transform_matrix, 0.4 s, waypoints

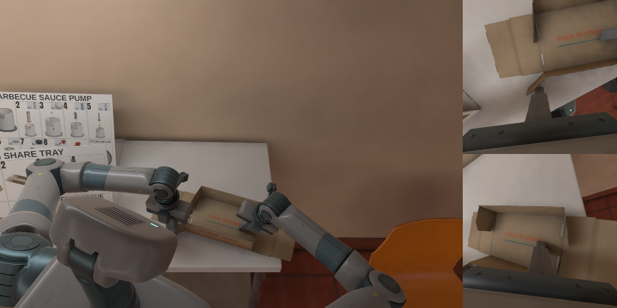R 592 -49 17, 19 37 -91, 6 -93 -37, 0. L 467 144 44, 1 -4 -100, 3 -100 4, 0. Camera -116 -219 1165, 64 21 -74, 36 -93 5
right matrix: 0.980 0.064 0.189 0.592 -0.011 -0.927 0.374 -0.049 0.199 -0.368 -0.908 0.017; gripper: 0.000
left matrix: 1.000 0.031 0.005 0.467 0.031 -0.999 -0.039 0.144 0.004 0.039 -0.999 0.044; gripper: 0.000

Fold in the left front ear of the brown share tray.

right matrix: 0.980 0.064 0.188 0.592 -0.011 -0.928 0.372 -0.049 0.198 -0.367 -0.909 0.012
left matrix: 0.999 0.030 0.018 0.536 0.033 -0.980 -0.196 0.171 0.011 0.196 -0.980 0.028
